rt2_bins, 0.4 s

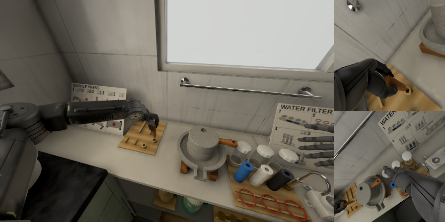R 361 -330 319, 29 87 -39, 44 -49 -75, 40, tips 58 73 72, 29 120 81, 5 132 82, -19 124 78, -41 102 71. L 574 116 126, 0 0 -100, -92 40 0, 21, tips 13 -23 104, 19 -56 105, 5 -56 105, -8 -34 51, -18 -33 46. Base. Camera 141 7 546, 81 7 -58, 8 -100 0

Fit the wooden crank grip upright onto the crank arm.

0 128 128 128 128 128 128 128 128 128 128 128 128 128 128 128 128 128 128 128 128 128 128 122 105 198 130 128 103 237 129 125 128 128 129 128 128 129 128 128 128 126 128 127 126 128 128 128
